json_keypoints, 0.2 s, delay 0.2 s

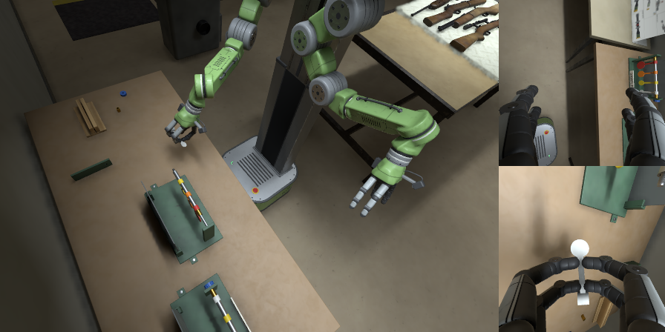R 527 -40 104, 50 -6 -87, 86 14 49, 2, tips 19 -10 129, 18 8 129, -18 10 129, -18 -9 129. L 217 589 260, 43 27 -86, 90 -13 41, 126, tips 18 74 147, 18 -74 147, -18 -74 147, -18 74 147. Base. Camera 758 541 948, -40 -33 -86, -78 62 12
{"right": {"points": [467.1, -33.6, 207.7, 517.4, -41.8, 98.6, 536.4, -38.8, 109.3], "thumb": [18.7, -10.1, 128.9], "index": [18.4, 7.9, 129.1], "middle": [-18.4, 9.5, 129.3], "ring": [-18.4, -8.8, 129.3]}, "left": {"points": [165.6, 556.2, 363.5, 283.3, 579.4, 290.5, 151.6, 598.3, 230.2], "thumb": [18.4, 74.0, 146.6], "index": [18.4, -74.1, 146.5], "middle": [-18.4, -74.1, 146.5], "ring": [-18.4, 74.1, 146.5]}, "base": [0.0, 0.0, 0.000]}

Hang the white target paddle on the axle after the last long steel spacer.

{"right": {"points": [476.3, 0.6, 203.9, 542.1, -12.1, 103.8, 555.9, -1.4, 113.6], "thumb": [18.6, -3.0, 124.8], "index": [18.4, -3.3, 121.9], "middle": [-18.4, -3.2, 121.6], "ring": [-18.4, 4.0, 120.7]}, "left": {"points": [165.6, 556.4, 363.5, 283.3, 579.6, 290.3, 151.5, 598.6, 230.2]}}
